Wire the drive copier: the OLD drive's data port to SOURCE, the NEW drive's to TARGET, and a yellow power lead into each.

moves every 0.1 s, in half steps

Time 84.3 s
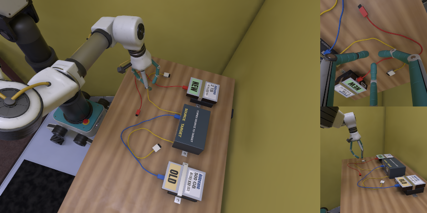C561 R499671367521598500492502600026t500481699i517509699m483510699e431590291

R487508494466528522500
R490510494465526520500
R493512495464526518500
R493514495463528517500
R493516495463528517500
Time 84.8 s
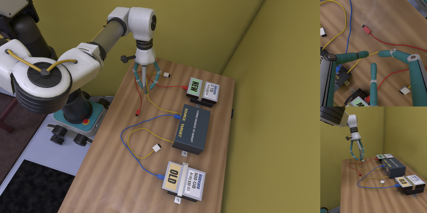C561 R496674364504596473510527596026t500481699i517509699m483510699e442589306

R493518495465530516500e537500583
R493520495467532515500e540488583
R494522494469532514500e541478585
R497522495470532513500e539472586
R499520494474530511500e527484577
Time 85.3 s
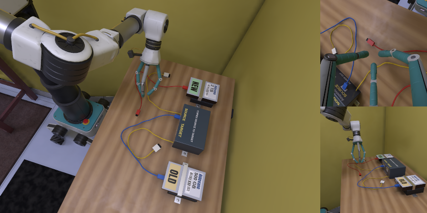C561 R493678361485586452527550582026t500481699i517509699m483510699e450587324

R499522494482526508500e515498561
R497518495489518504500
hold
hold
hold
R498498501
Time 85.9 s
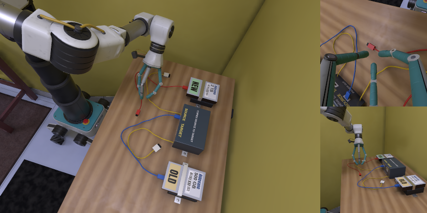C561 R493681359478583448533556576026t500481699i517509699m483510699e452587333

hold
R497500499
R494510490500498500500
R487524478500496500500
R482538464498494501500
R478548458498492501500
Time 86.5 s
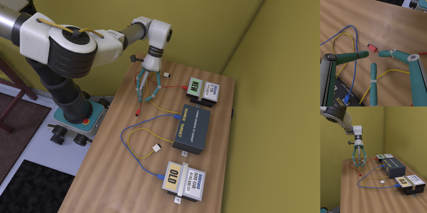C561 R492683357478583448532556576026t500481699i517509699m483510699e451588330

R478550458498490501500
R478548462
R484540472500494500500
R490532483t500502500i498499500m502498500
R496518493t500505500i496498500m504497500
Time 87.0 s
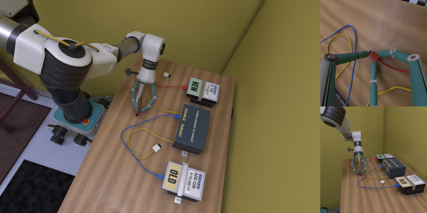C561 R488694348481582446527557577025t500481699i516509699m484509699e447593325

R498510501i496498500
Rt500501500i498499500
R499504503t500505498i493497498m508497498
Rt500508497i490496496m511496496
R499502503i490496497
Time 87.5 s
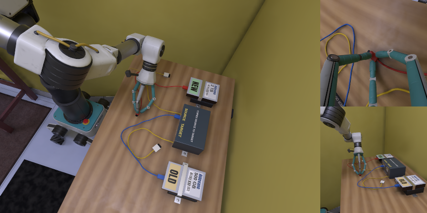C561 R488695348481582446527557577011t500490697i512504698m488504698e447594325

hold
Rt500501500
hold
hold
R500472500500498500500m509499498
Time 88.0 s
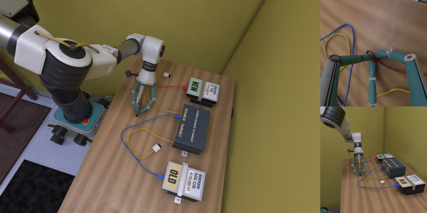C561 R488696348481582446527557577008t500493697i512503698m489503698e447594326

R502448499501492502500
R507426492503478501500t500499501i492499498m508499498e512448458
R511424487504466502500e511440452
R517430481504458502500t500499500i493500498m507499498e507440449
R519438477504454502500t500498501i494501499m506500499e499450447
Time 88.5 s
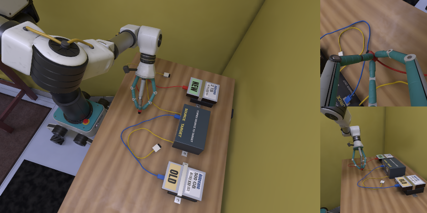C561 R491682345491583445510555583009t500492697i512504699m488503698e449584317

R521448476504452502500t500497501i496501499m504501499e496454449
R523456475504452502500t500495502i500503501m500504501e494456450
R524464474504452502500i499503501m501504501e492456451
R526468473505452504500
R526472473505452504500
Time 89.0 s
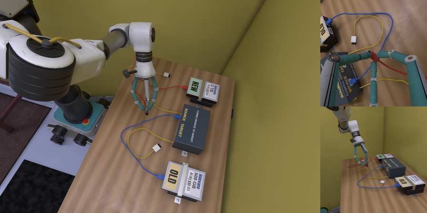C561 R497674339509585448479552583016t500487699i513508700m487508700e448575307

R528474469504454502500
R528478469505454501500i497499499m502500499
R529482471505452501500m503500499
R531484470505452501500
R531486470504452502500i497499499
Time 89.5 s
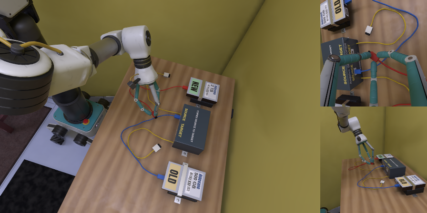C561 R504670334522587456454549574016t500487699i513508700m487508700e443568296

R533486469504452502500m503499499
R536488470505452501500i496498499
R536492467506452503500m504499499
R539494468506452503500e472470461
R541496467505452501500
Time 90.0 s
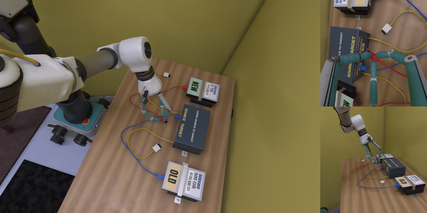C561 R514669327534589472427545552015t500487699i512507700m488507700e437562286

R544496468505452501500m504499499
R546500468505454501500
R549502469504456502500i496499498
R546504475503464501500m505499499
R541504483503474501500i495499498
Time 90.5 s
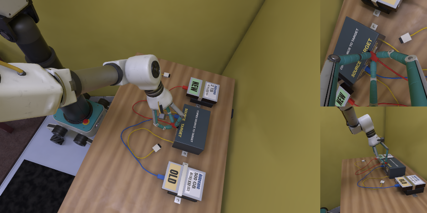C561 R524670321540591486414542529015t500487699i512507699m488506700e433558282

R526502489
hold
R503498501i495498499
hold
hold
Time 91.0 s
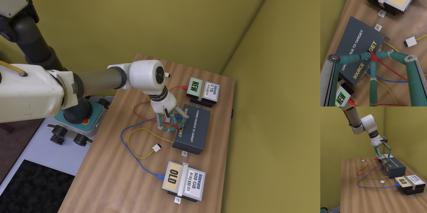C561 R527670320540591488413542526014t500487699i512506700m488506700e434558282

Rm505500498
R499498503
R502502503500498504500
R505506501503498510500i494499499m506500499e508508509
R508510502504498514500e510516513
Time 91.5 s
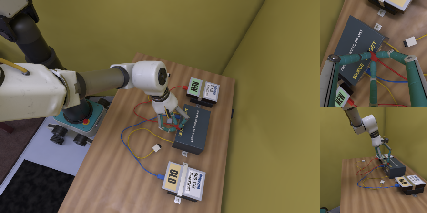C561 R527671320537592490411539525014t500487699i512506700m488507700e434558283

R508514502504500514500i494499498e511520515
R506516503
R501516502498500501500
R497514502495500487500i494499498m506500498
R490512503491500473500t500497500i496501498m504501498
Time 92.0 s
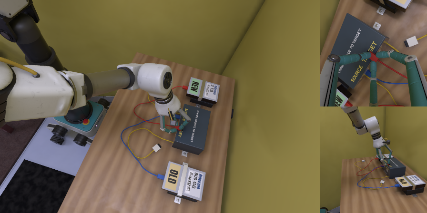C561 R528674320536592489411538525014t500486699i512506699m488506699e435561284

R487514505490500464500t500497500m503502498
R487516505490500459500t500497500i497502499m503502499
R487516505489500458500t500497501m503502500
R489516504489500458500i498502500m502502500
R489516504489500458500i498502500
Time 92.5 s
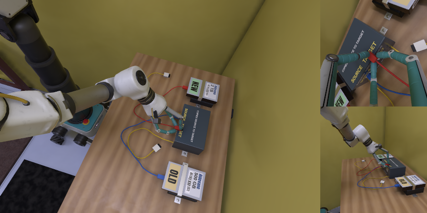C561 R528676320561577482426563521018t500483700i512507699m487508699e427573279

R489516504489500458500
R489518504489500458500i499501500
R490516506489498462500i502500501m498499501
R491512505494498474500t500502500i503499501
Rt500504499
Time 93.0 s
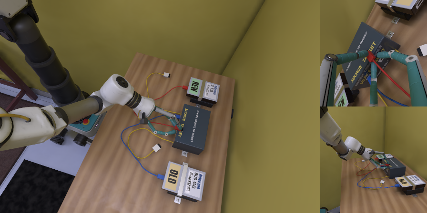C561 R527678320578558478444581516021t500480701i513508699m487508699e420588279

R498504504499500494500t500505499m499500500
Rt500506498i501500500
Rt500507498
Rt500505498i499499500m501499500
Rt500503499i496498500m504497500
Rt500502499i496498500
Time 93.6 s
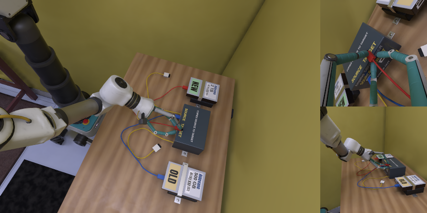C561 R527678320579557477446582515019t500480700i512507699m488507699e419589279

Rt500501500i496498500m504497500
Ri496497500m504497500
Ri496497500m504497500
Rt500502499i496497500m505497500
Ri495497500m505497500
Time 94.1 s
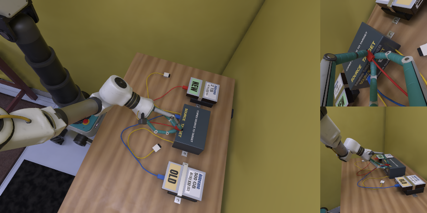C561 R527678320579557478445582515013t500478700i507504700m493504700e419589279

Rt500505499i497498499m503498499
Rt500510497i491495495m508495495
Rt500510497
Rt500510498i492495497
R499498503t500509498m508496497
R491496505
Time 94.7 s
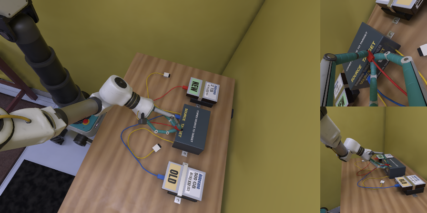C561 R527678320579557477445582515008t500480700i505502699m496502698e419589279

R482494508i492495497m508495497
R473494509499500494500
R469494511497500488500t500508498m509496497
R469498511493500481500m508496497e481522499
R476498510493500476500t500507498i491496497m509496497
